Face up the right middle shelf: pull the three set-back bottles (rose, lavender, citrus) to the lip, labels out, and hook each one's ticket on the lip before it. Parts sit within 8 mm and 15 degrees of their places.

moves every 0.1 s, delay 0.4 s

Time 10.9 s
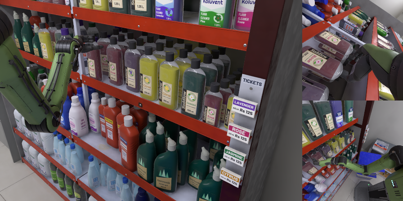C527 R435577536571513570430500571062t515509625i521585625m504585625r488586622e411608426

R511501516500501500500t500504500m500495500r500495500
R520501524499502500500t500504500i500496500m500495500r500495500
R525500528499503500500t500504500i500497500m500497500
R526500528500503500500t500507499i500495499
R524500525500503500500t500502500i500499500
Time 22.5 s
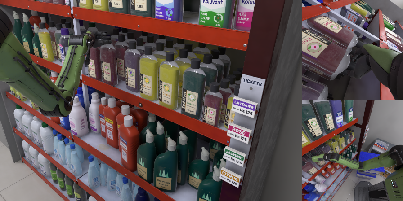C527 R445576551573513567433500574028t516526624i522569625m505570625r488564622e419600438

R500502499
hold
hold
R499501499t499514496i499490498m500495498
Rt501500500i500499500m500499500
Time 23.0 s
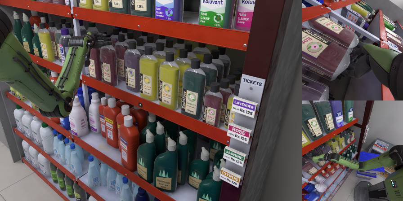C527 R445577551573513567433500574028t516526624i522569625m505570625r488564622e419601438

Rt500498500i500501500m500501500r500502500
Rt500497500i500503500m500503500r500503500
Rt500497500i500504500m500504500r500505500
Rt500493500i500506500m500506500r500510500
Rt499494500i499506500m499506500r500510500
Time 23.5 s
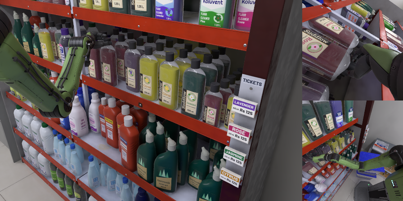C527 R445577551573513567433500574031t516525624i522570625m505570625r488564622e419601438

Ri499502500m499502500
hold
hold
R497500497i500499500m500499500
R493500493500499500500
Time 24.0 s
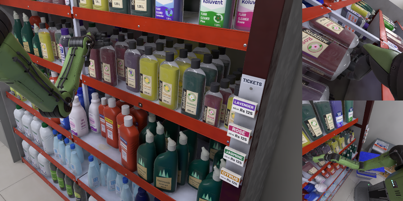C527 R445577551573513567433500574045t516518624i522578626m505578625r487576622e419601438

R487500487
R481499481500498500500
R483498473
R493497465501500500500
R507497461501502500500
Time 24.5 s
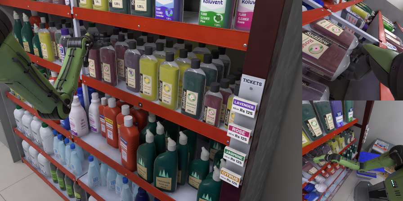C527 R443577549573513567432500574044t515517624i521576626m504576625r487577622e418602436

R521497460501504500500
R532498465501505500500
R538501471500505500500
R535502479499505499500
R527502488
